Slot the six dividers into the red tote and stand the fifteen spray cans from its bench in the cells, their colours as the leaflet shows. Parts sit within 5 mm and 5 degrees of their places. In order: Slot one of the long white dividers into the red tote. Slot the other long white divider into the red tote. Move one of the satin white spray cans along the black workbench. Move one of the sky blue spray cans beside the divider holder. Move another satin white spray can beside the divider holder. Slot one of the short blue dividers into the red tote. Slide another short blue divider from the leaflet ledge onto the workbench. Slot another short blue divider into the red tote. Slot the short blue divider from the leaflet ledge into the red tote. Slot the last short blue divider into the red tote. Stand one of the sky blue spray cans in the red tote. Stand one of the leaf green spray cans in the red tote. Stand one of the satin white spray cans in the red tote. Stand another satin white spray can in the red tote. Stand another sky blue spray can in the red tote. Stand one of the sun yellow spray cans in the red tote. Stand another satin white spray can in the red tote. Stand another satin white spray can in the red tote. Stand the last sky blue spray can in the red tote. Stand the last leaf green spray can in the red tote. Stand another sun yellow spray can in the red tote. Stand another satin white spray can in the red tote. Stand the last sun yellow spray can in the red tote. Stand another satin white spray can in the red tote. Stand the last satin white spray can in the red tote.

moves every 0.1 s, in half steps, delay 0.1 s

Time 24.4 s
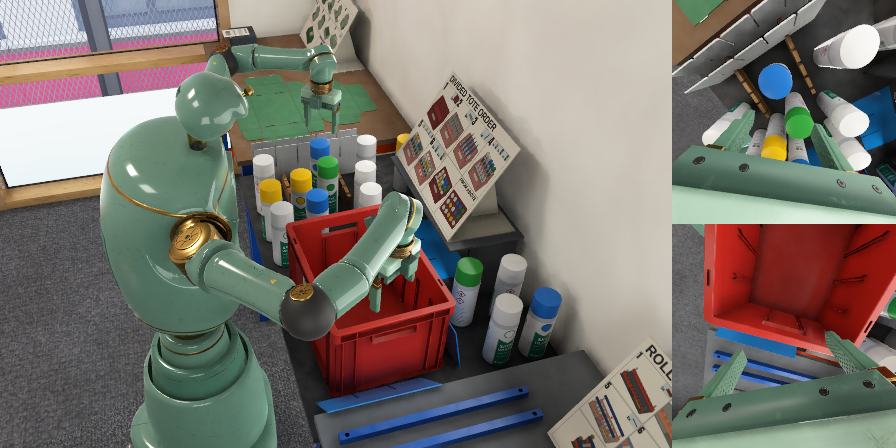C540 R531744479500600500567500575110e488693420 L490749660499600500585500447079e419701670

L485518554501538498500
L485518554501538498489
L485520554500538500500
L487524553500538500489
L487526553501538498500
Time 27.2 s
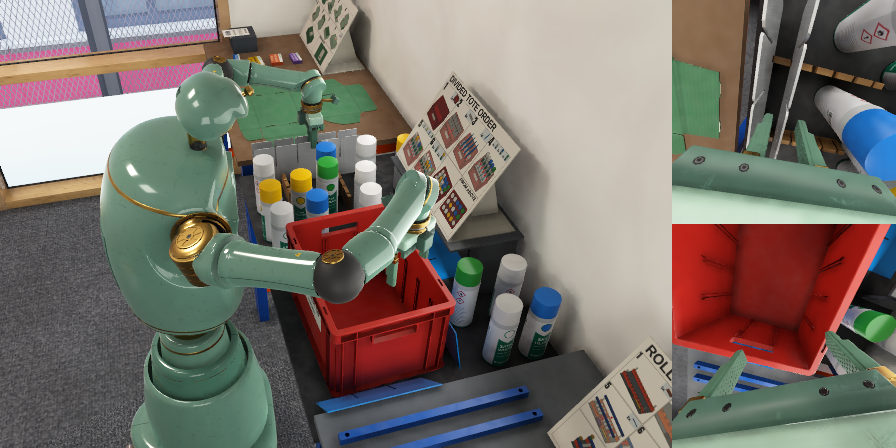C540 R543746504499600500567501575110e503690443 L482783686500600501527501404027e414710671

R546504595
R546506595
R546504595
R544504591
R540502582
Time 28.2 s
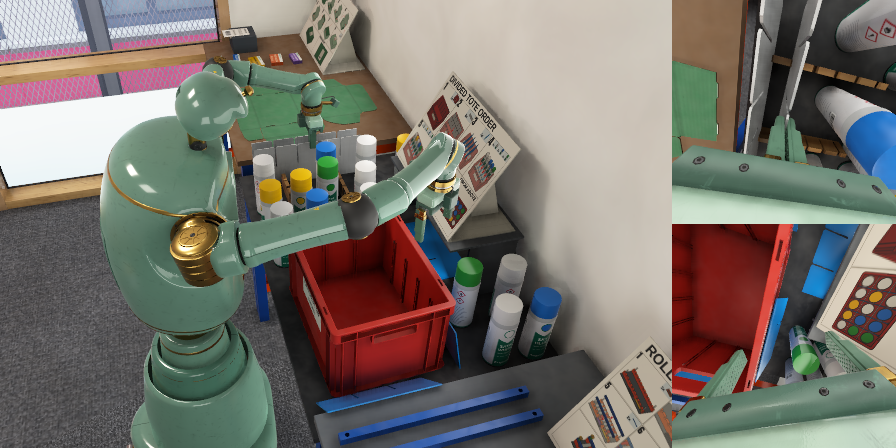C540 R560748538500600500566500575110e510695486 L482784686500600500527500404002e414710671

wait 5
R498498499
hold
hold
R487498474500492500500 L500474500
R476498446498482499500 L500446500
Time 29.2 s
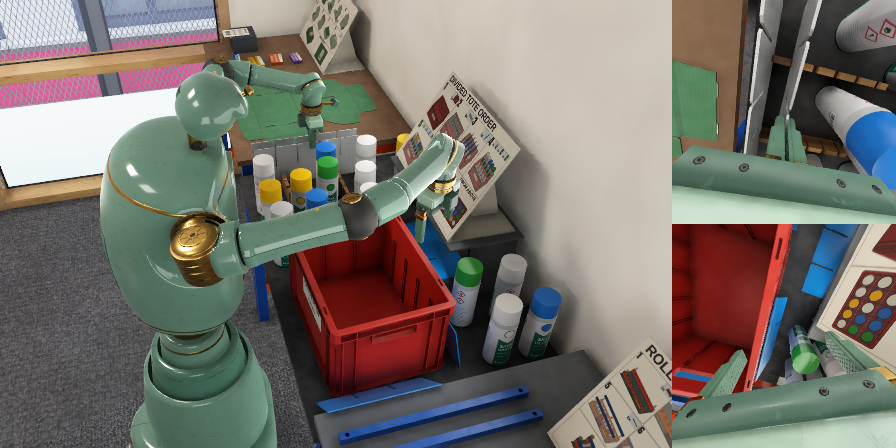C540 R559748536500600500565500576110e510695482 L482782687500600500527500404002e414710671

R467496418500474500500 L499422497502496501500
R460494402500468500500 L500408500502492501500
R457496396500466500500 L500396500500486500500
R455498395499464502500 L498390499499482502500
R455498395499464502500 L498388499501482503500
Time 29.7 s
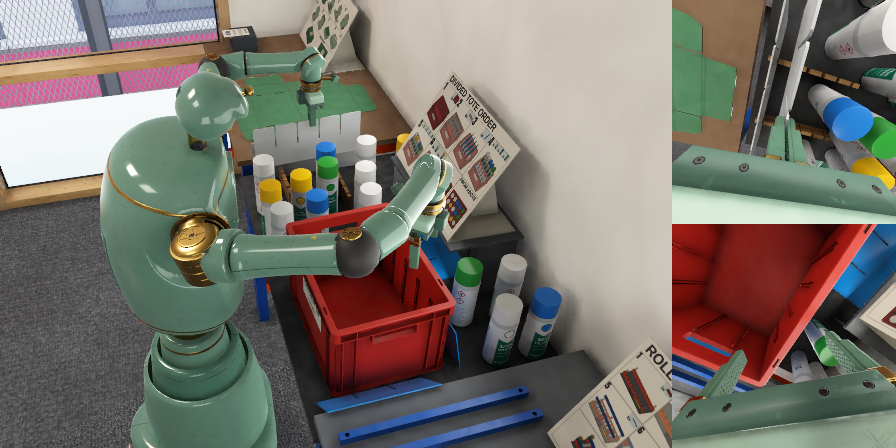C540 R549747511501600500540499591110e507694451 L482757687501600501536500407002e412707671

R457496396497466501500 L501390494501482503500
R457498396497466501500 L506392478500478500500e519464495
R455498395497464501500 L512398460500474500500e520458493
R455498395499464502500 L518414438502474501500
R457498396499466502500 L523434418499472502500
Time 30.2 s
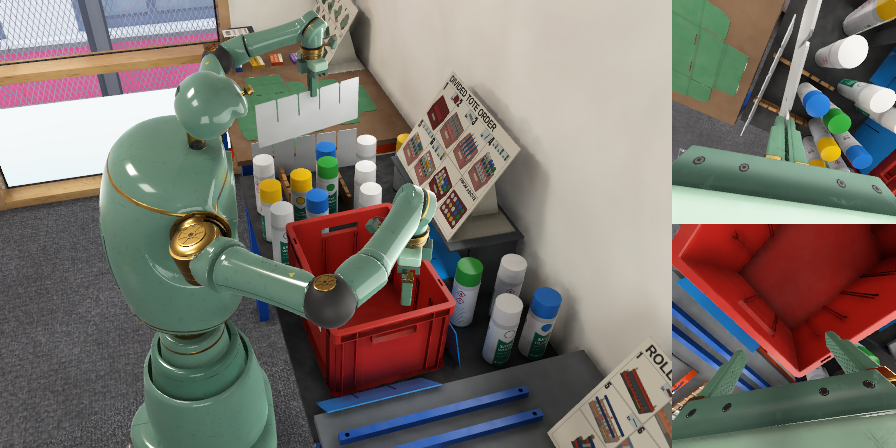C540 R537747484502600500509500600110e494698425 L485730679500600501555501416002e417698670

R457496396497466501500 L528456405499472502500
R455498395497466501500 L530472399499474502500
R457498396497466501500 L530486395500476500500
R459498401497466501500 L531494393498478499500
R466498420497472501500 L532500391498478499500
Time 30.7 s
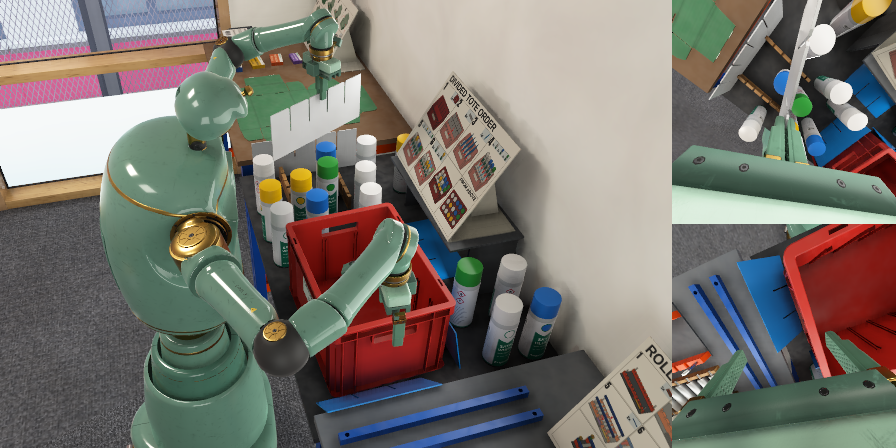C540 R527746459502600500480501598110e478702409 L492723654500600502572501431002e425693668

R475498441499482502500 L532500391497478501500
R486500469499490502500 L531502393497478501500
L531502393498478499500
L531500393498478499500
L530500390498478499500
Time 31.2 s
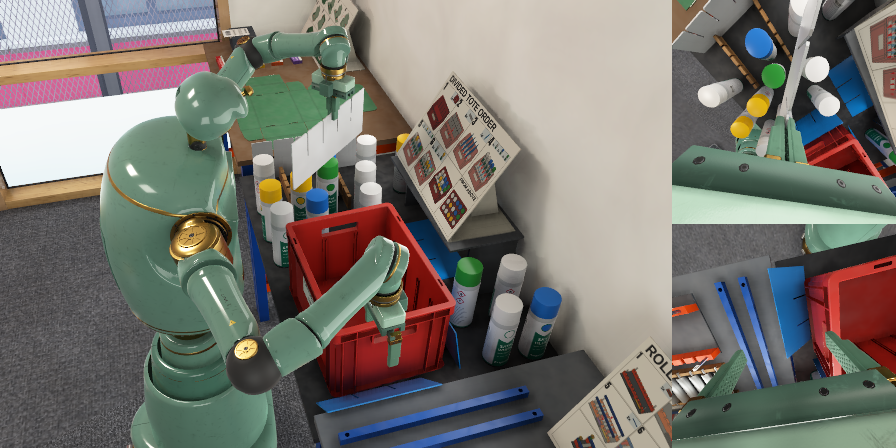C540 R523746449502600500468501595110e467705403 L501723623500600501586501449002e445690661

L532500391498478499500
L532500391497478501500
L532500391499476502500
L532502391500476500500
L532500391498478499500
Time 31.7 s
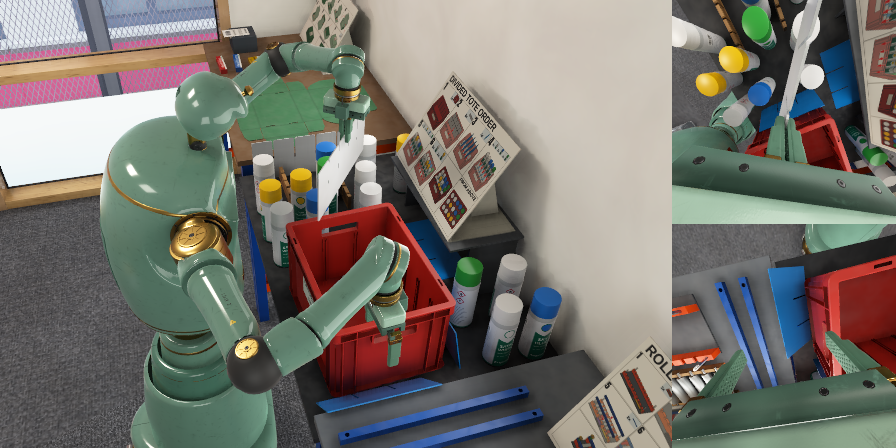C540 R523746449502600499468501595110e467705403 L509722594499600501595501469002e466689646

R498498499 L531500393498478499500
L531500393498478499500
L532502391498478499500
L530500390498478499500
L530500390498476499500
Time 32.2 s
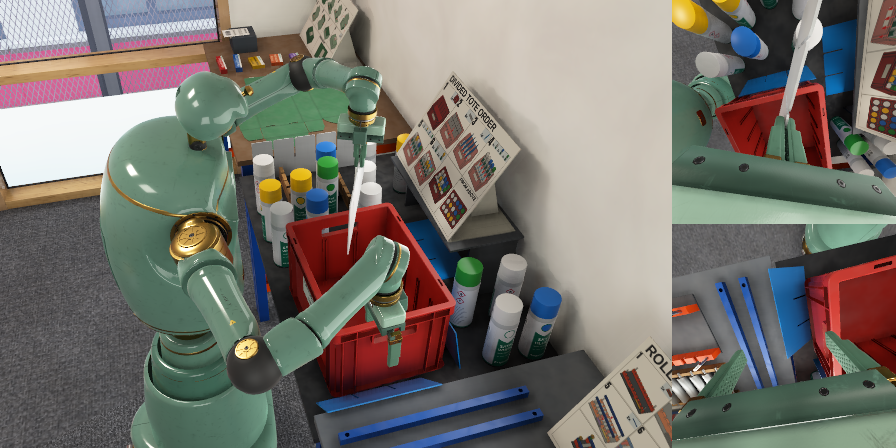C540 R523746449502600499468501595110e467705403 L518722565499600501599501490002e482688623

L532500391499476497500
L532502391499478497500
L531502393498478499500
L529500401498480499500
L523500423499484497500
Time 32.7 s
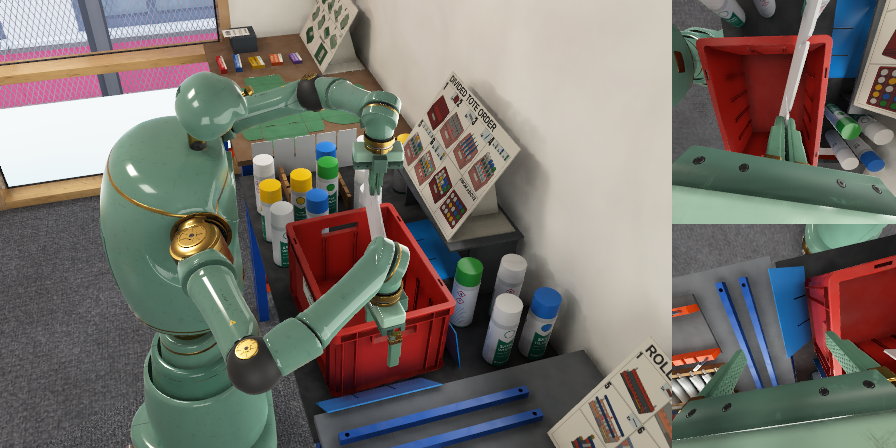C540 R523746449502600499468501595110e467705403 L525722539499600501600501509002e487687599

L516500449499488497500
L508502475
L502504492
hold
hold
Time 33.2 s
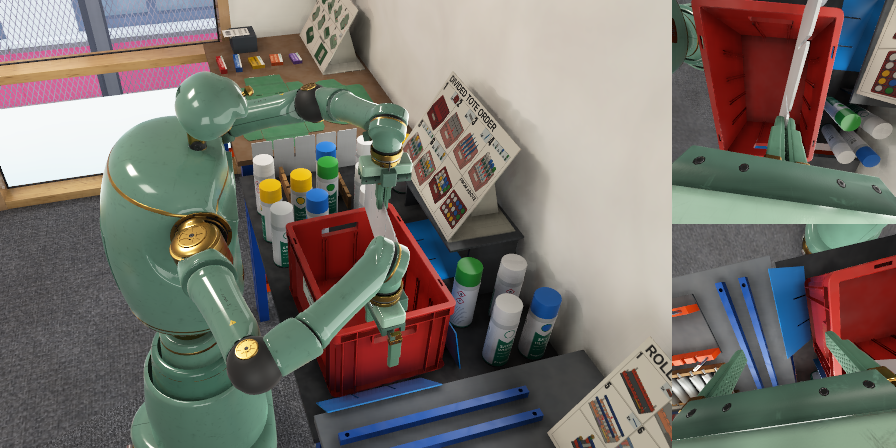C540 R523746449502600500468501595110e467705403 L528723529500600501599500516002e487687585

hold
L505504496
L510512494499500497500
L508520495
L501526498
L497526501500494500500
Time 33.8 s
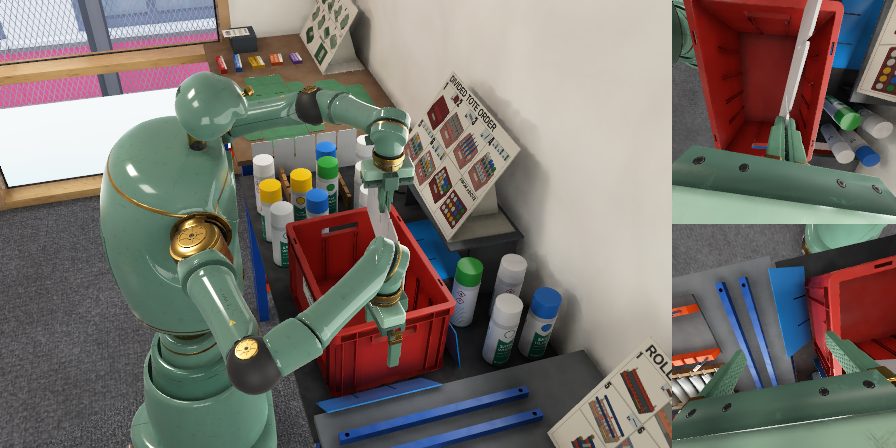C540 R523746449502600500468501595110e467705403 L529726528501600500599499516002e487689585

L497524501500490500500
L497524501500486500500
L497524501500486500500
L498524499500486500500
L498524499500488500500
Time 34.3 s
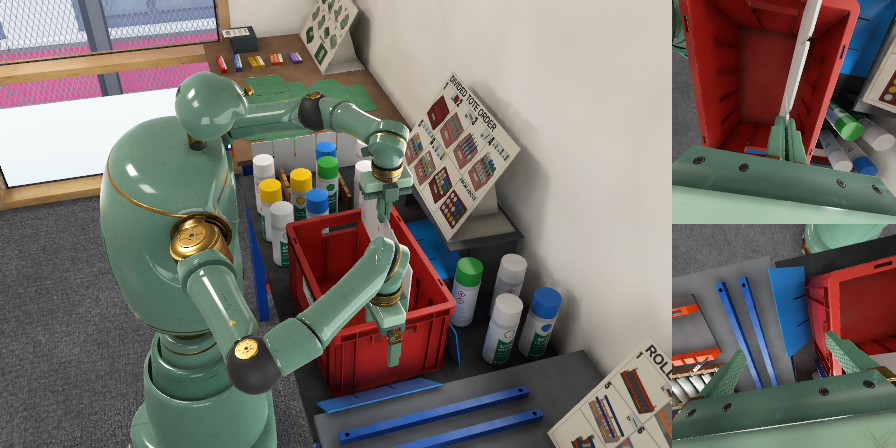C540 R523746449502600500468501595110e467705403 L529734529501600500596499526002e489695587

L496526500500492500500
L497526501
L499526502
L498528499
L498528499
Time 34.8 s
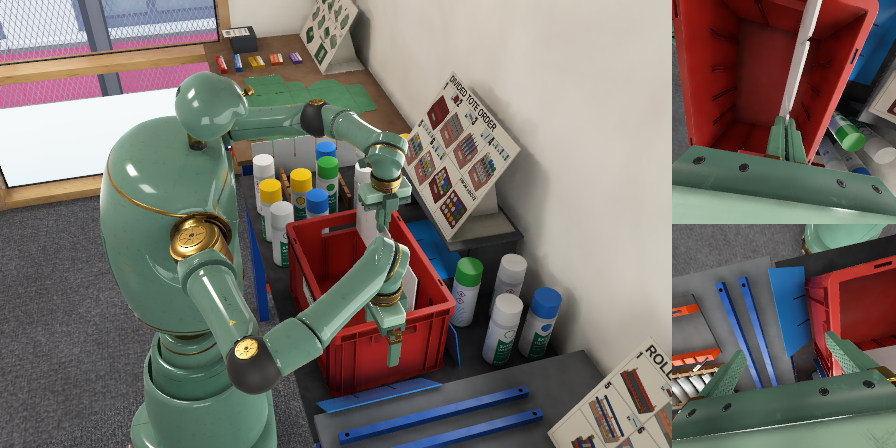C540 R523746449502600500468501595110e467705403 L529740529501600500595499531002e490700588

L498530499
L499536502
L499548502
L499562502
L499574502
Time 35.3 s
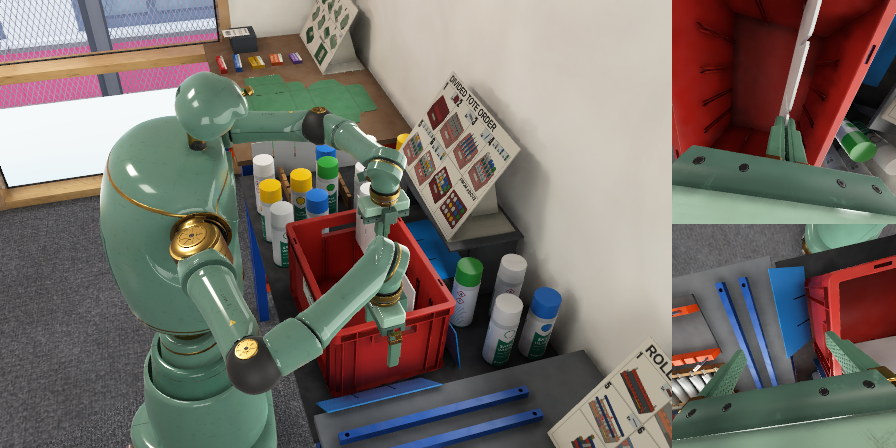C540 R523746449502600500468501595110e467705403 L529751528501600500595499531002e491706589

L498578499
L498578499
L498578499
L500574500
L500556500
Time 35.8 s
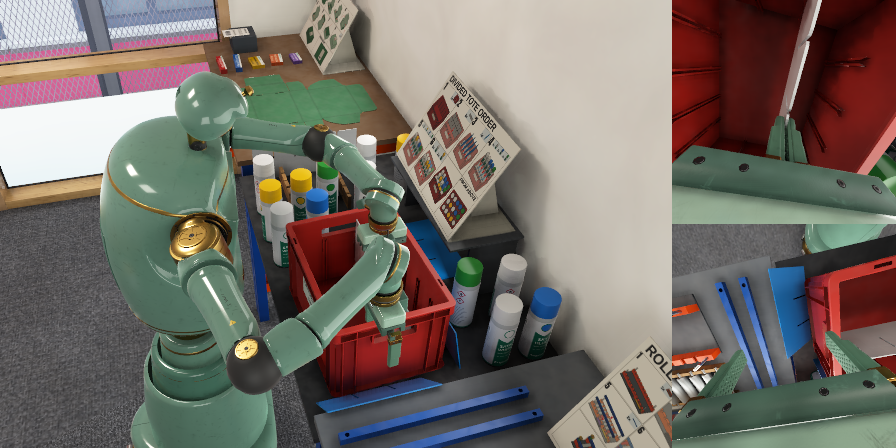C540 R523746449502600500468501595110e467705403 L529774528501600501595499531002e490722589

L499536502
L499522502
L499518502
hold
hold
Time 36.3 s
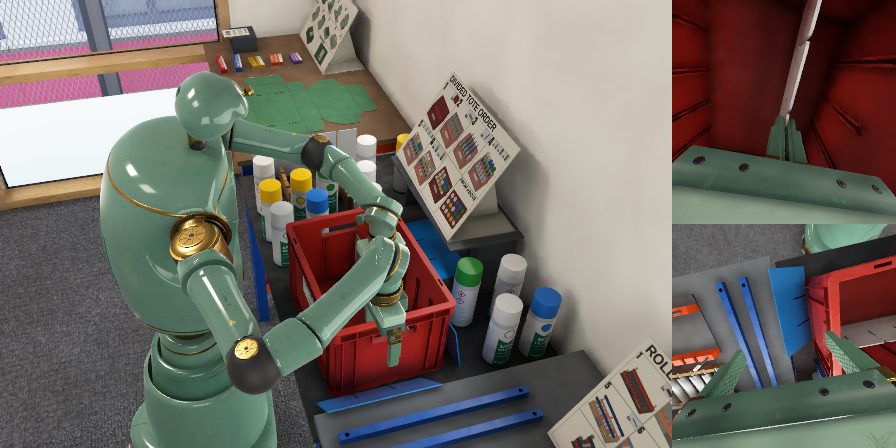C540 R523746449502600500468501595110e467705403 L529782528501600500595499531002e489726589

R500500500
hold
L500500500
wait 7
L500498500500500500514
hold
hold
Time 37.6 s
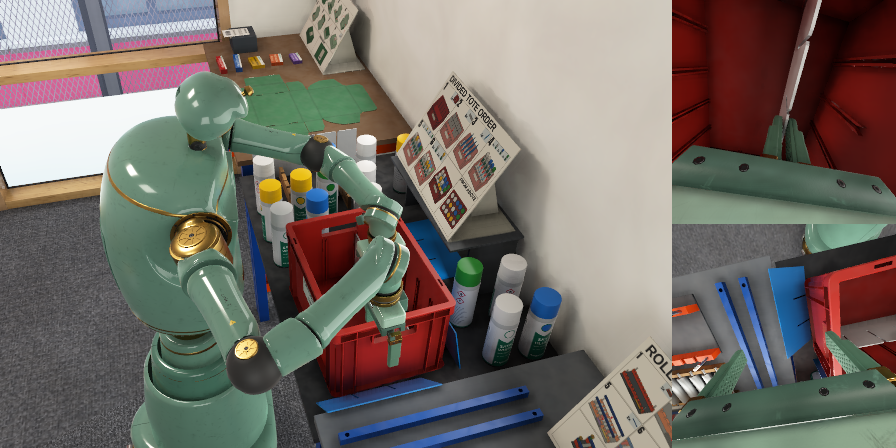C540 R523746449502600500468501595110e467705403 L529782528501600500595499531016e489726589

hold
hold
L497484501
L497458501
L496432511500508500500
L490414529500518500500
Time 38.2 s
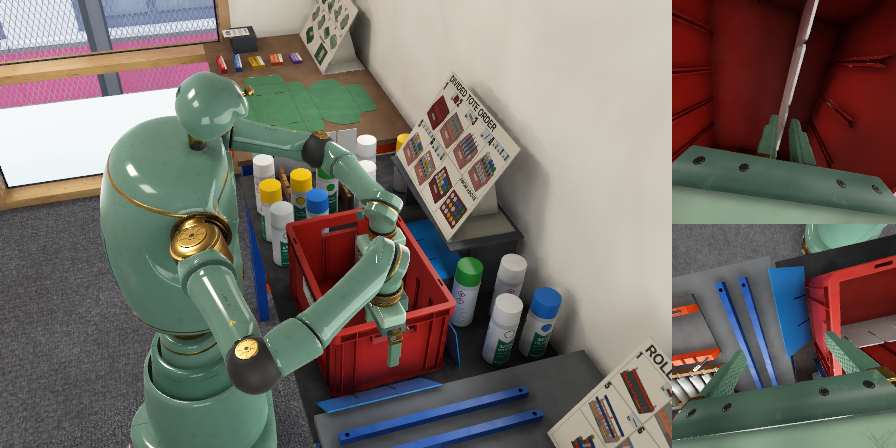C540 R523746449502600500468501595110e467705403 L529774529501600500596499529016e490721591

L484420555500526500500
L475438581502532501503
L471458597501532503500
L468470604499532502500
L466478608500532500500
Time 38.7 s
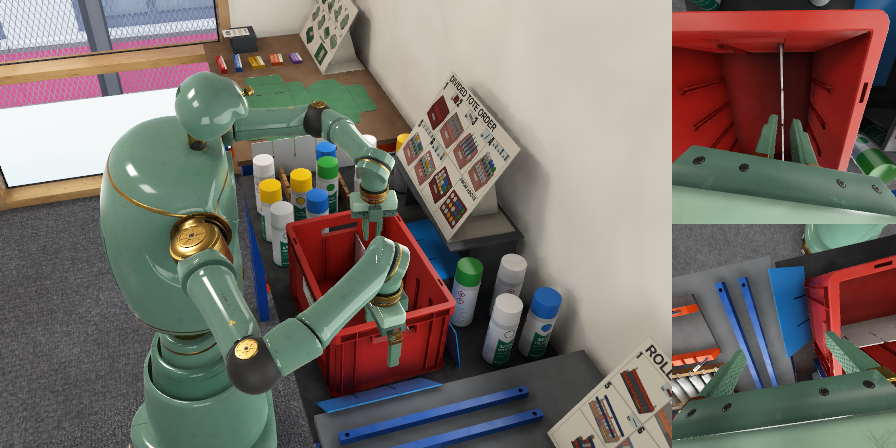C540 R523746449501600500468501595110e467705403 L523759550501600500600499502019e488711614

L466484608502530501500
L466490608501528503500
L466492608501528503503
L465496610502528501500
L465498610502528501500
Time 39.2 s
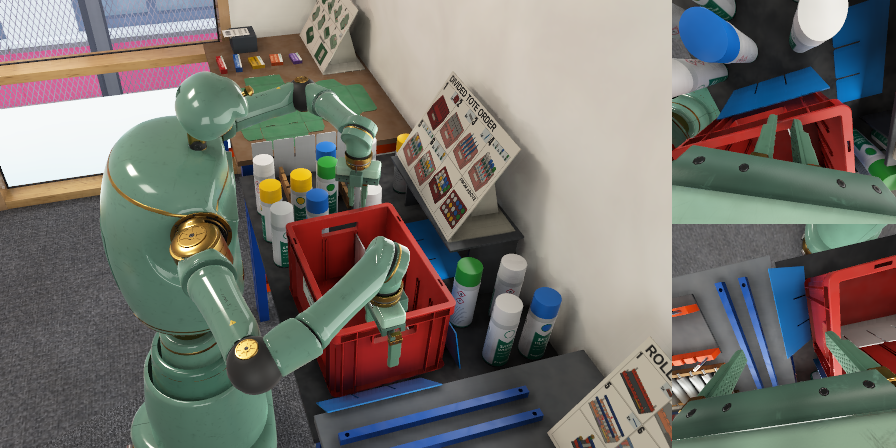C540 R523746449501600500468501595110e467705403 L514756579502600500597498475022e475707640

L465498610501528503500
L468500609502528501500
L468500609502526501500
L465500610502526501503
L465500610502526501500
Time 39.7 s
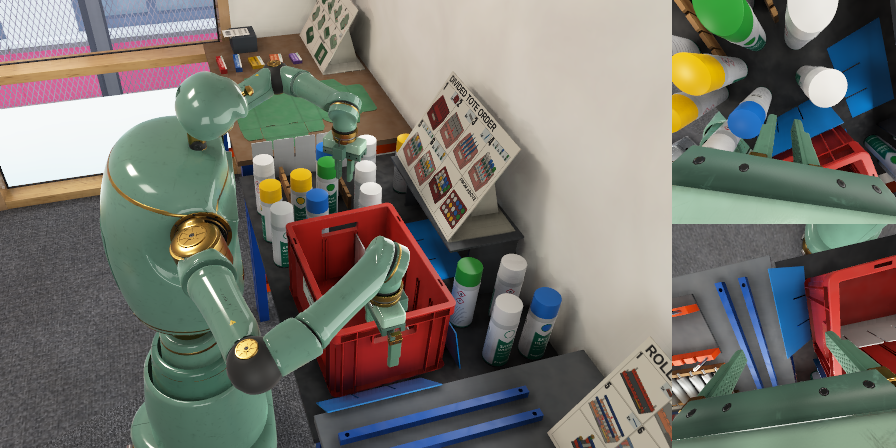C540 R523746449501600500468501595110e467705403 L507756606501600500589499454022e458706656

L466500608500528500503
L466500608500528500500
L468500609502526501500
L468500609502526501500
L466502608502526501500
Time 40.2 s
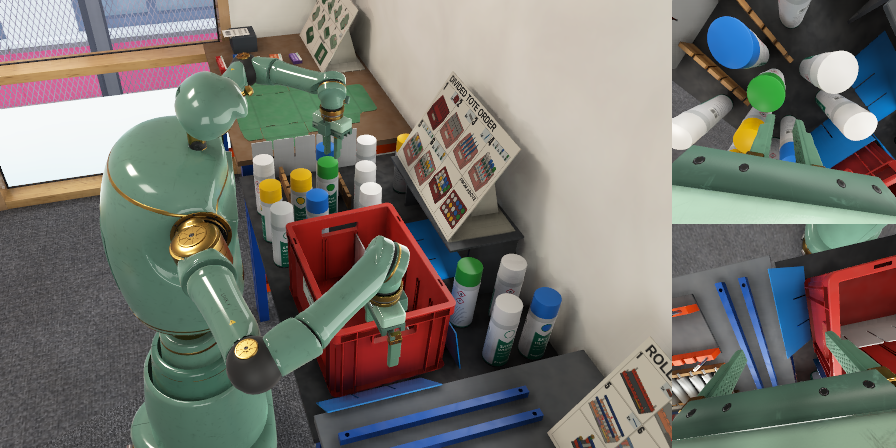C540 R523746449502600500468501595110e467705403 L498756635501600500574499433026e436705668

L466502608502526501500
L468502609502528501503
L468506609500528500500
L467508606500526500500
L467510606503526499500
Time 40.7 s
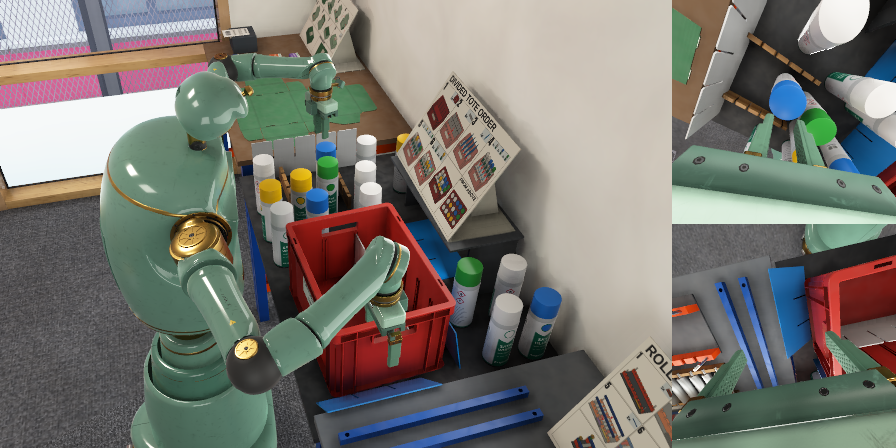C540 R523746449502600500468501595110e467705403 L490757664501600499555499416029e419707671

L469514607503528499500
L469522607503528499500
L469530603503526499503
L475538581502522501500
L484544551502516501500
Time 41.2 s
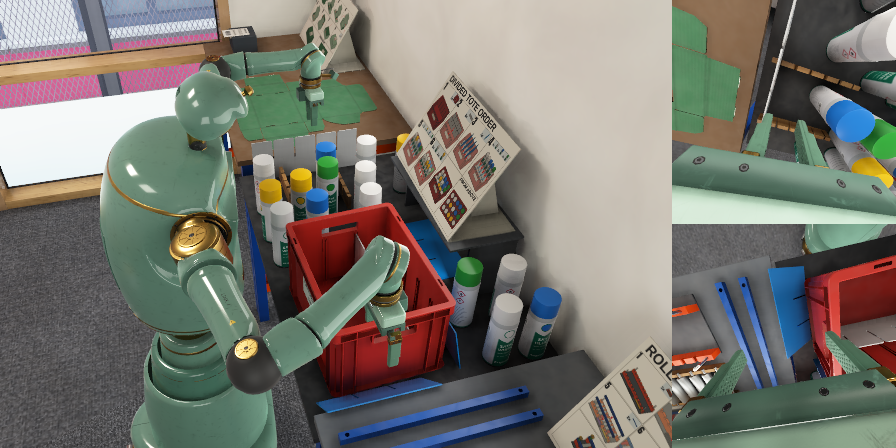C540 R523746449502600500468501595110e467705403 L481764694501600499530499405032e412709671

L493534524501508498500
L498518508
L499506502
L500502500502500501500
hold
